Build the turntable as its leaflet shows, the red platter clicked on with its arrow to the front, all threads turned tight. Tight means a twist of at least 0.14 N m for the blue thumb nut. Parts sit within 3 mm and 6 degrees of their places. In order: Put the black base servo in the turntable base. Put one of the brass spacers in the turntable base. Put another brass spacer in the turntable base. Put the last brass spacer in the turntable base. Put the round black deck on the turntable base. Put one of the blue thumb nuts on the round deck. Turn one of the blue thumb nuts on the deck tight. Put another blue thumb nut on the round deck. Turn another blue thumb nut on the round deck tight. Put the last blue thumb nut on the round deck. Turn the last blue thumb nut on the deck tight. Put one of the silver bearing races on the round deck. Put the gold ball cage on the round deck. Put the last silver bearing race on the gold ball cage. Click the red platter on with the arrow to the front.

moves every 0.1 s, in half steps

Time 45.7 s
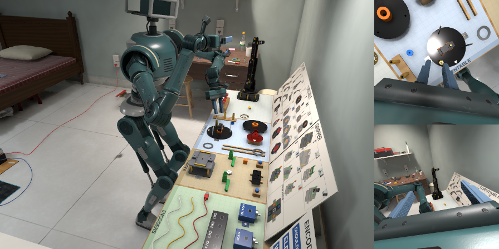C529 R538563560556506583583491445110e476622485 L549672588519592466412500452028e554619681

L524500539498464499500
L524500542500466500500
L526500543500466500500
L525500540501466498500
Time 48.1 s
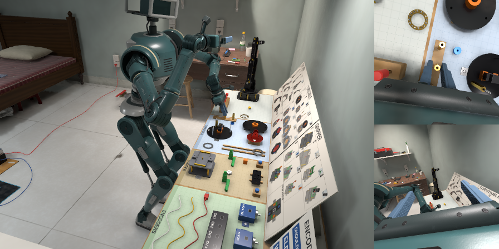C529 R538563560556506583583491445110e476622485 L562685609539591488470501405016e547627691

hold
hold
hold
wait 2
L500478500
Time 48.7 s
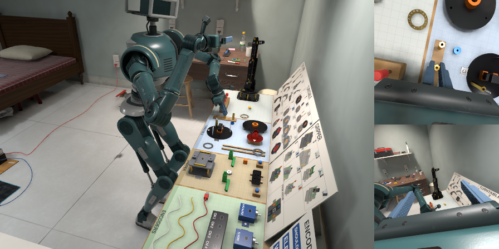C529 R539563560556506583583491445110e476622485 L562684609539591488470501405011e547627691

L500456500500502500500
L499442497500512500500e512466507
L499438495500522500500
L491440479500528500500
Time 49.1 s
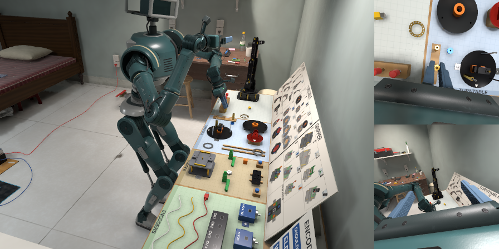C529 R539563560556506583583491445110e476622485 L561672608538591484459501409011e549621692

L483444462499532502500
L479460453500534500500
L476482449500534500500
L473494438500534500500
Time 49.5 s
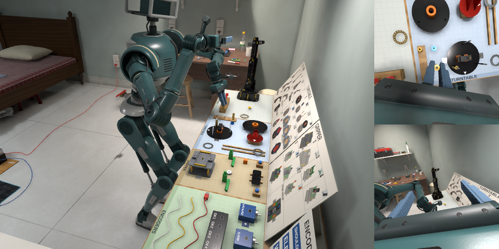C529 R538563560556506583583491445110e476622485 L557664598532591475437501422011e552617687

L469498429500534500500
L465498424497536501500e514498439
L463500423497536501500
L463500421500536500500
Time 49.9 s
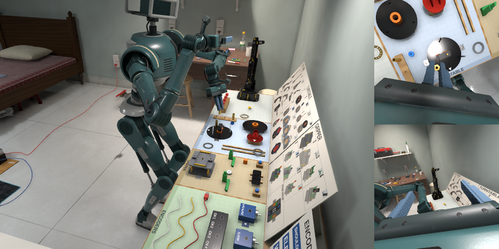C529 R538563560556506583583491445110e476622485 L549664581524591467418501442011e556618674

L463498421500534500500
L462498422499534502500
L464502426498534499500
L470508439498532499500
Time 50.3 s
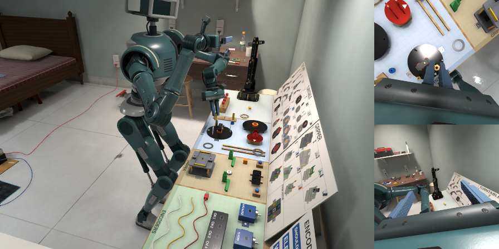C529 R538563560556506583583491445110e476622485 L541665564515591462406501466011e556618658

L478514457500526500500
L488520477499520502500
L494524490499514502500
L498516499
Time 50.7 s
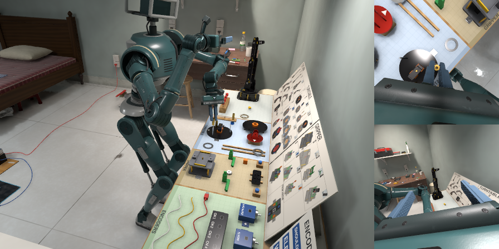C529 R539563560556506583583491445110e476622485 L538669560509591461402500479011e555620654

hold
hold
hold
L502504501
L502510501
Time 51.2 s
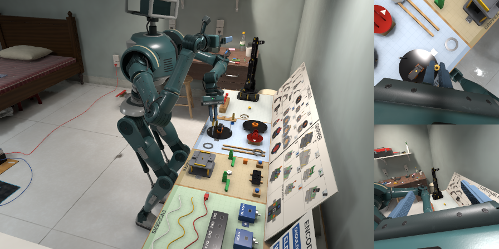C529 R538563560556506583583491445110e476622485 L538670560509591460402500478011e555620654

L500510500
L500508500
hold
hold
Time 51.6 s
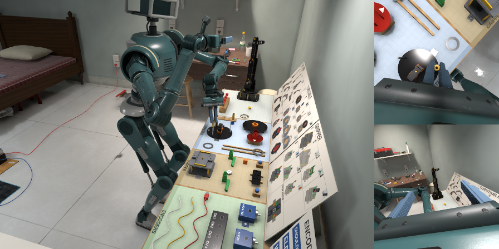C529 R538563560556506583583491445110e476622485 L539671560509591460402500478011e555621654

hold
L500506500
L500514500
L500516500
